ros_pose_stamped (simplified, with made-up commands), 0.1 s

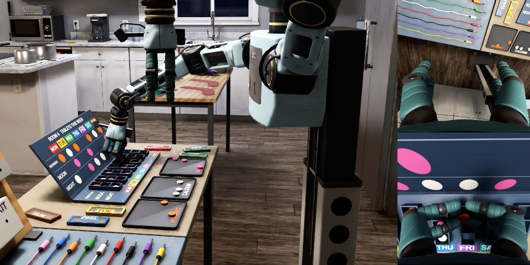R 567 -351 37, 20 -3 -98, -18 -98 0, 5, tips 19 -12 107, 19 10 107, -19 13 108, -19 -13 108. L 358 311 400, 0 0 -100, 0 -100 0, 112, tips 19 66 131, 19 -66 131, -19 -66 131, -19 66 131. Base. Camera 318 1277 572, -3 -96 -26, -100 4 -1
right_pose: {position: {x: 0.5674, y: -0.3511, z: 0.0366}, orientation: {x: 0.991, y: -0.088, z: 0.099, w: 0.009}}
right_gripper: {position: 0.0054}
right_thumb: {thumb_x: 0.0186, thumb_y: -0.0116, thumb_z: 0.1074}
right_index: {index_x: 0.0186, index_y: 0.0100, index_z: 0.1069}
right_middle: {middle_x: -0.0186, middle_y: 0.0132, middle_z: 0.1083}
right_ring: {ring_x: -0.0186, ring_y: -0.0132, ring_z: 0.1083}
left_pose: {position: {x: 0.3582, y: 0.3112, z: 0.4000}, orientation: {x: 1.000, y: 0.000, z: -0.001, w: 0.000}}
left_gripper: {position: 0.1117}
left_thumb: {thumb_x: 0.0186, thumb_y: 0.0661, thumb_z: 0.1310}
left_index: {index_x: 0.0186, index_y: -0.0661, index_z: 0.1310}
left_middle: {middle_x: -0.0186, middle_y: -0.0661, middle_z: 0.1310}
left_ring: {ring_x: -0.0186, ring_y: 0.0661, ring_z: 0.1310}
base: {forward: 0.0000, left: 0.0000, turn_left: 0.000}

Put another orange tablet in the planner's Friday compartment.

right_pose: {position: {x: 0.5712, y: -0.3613, z: 0.0268}, orientation: {x: 0.991, y: -0.088, z: 0.102, w: 0.011}}
right_gripper: {position: 0.0050}
right_thumb: {thumb_x: 0.0186, thumb_y: -0.0111, thumb_z: 0.1072}
right_index: {index_x: 0.0186, index_y: 0.0106, index_z: 0.1067}
right_middle: {middle_x: -0.0186, middle_y: 0.0108, middle_z: 0.1065}
right_ring: {ring_x: -0.0186, ring_y: -0.0109, ring_z: 0.1064}
left_pose: {position: {x: 0.3582, y: 0.3113, z: 0.3999}, orientation: {x: 1.000, y: 0.000, z: -0.001, w: 0.001}}
